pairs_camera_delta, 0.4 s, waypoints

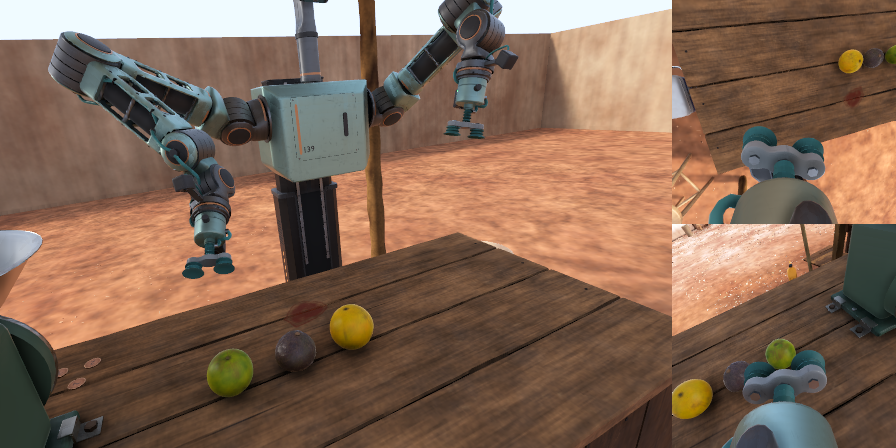R -203 75 565, 19 78 -60, -98 14 -12, 40. L 252 -173 697, -12 99 13, -99 -11 -5, 40. Camera 397, -8 -94 -33

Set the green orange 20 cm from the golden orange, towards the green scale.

done
